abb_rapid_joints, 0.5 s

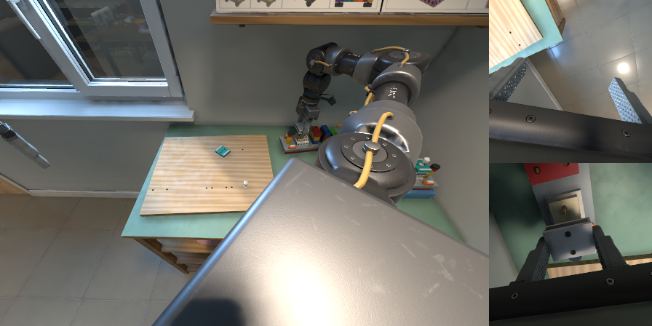R joints 86 93 -95 77 -81 3 28, 294 -734 131, 0 1 -100, -73 69 1, 55. L joints 147 -5 -143 93 -27 54 -169, 517 56 411, 0 0 -100, 0 100 0, 110. Torso joints 831. Base. Head -52 50. Camera 97 -61 662, 39 -50 -77, -79 -62 0
T_ROB_R: MoveAbsJ [85.7,92.6,-95.1,76.6,-81.1,3.0,27.7], vmax, fine, tool0;
T_ROB_R: g_MoveTo 55.2;
T_ROB_L: MoveAbsJ [147.2,-4.8,-143.3,92.8,-27.4,54.4,-168.8], vmax, fine, tool0;
T_ROB_L: g_MoveTo 110.0;
Set_torso [831.4];
Set_base [0.0,0.0,0.0];
Set_head [-52.0,50.3];

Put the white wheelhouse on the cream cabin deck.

T_ROB_R: MoveAbsJ [84.9,92.8,-95.4,74.3,-80.0,3.1,26.0], vmax, fine, tool0;
T_ROB_R: g_MoveTo 49.2;
T_ROB_L: MoveAbsJ [147.3,-4.8,-143.2,92.8,-27.4,54.5,-168.8], vmax, fine, tool0;
